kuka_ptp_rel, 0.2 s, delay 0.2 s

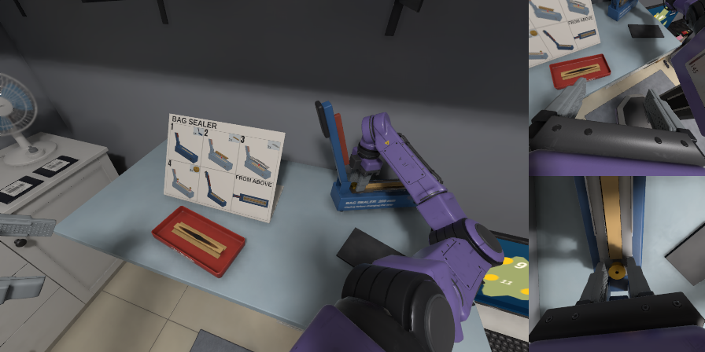R joints -43 63 -115 91 17 138 47, 285 -679 937, -1 -1 -100, -83 56 0, 33. L joints 116 48 82 98 129 83 -81, 449 47 1167, -22 -75 -62, -97 26 3, 94. Torso joints 723. Base. Camera 110 -60 1452, 54 -53 -65, -71 -71 0

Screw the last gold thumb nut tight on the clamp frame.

R: PTP_REL {A1 -2.23, A2 0.67, A3 0.97, A4 -0.28, A5 2.31, A6 -1.62, A7 -5.39}
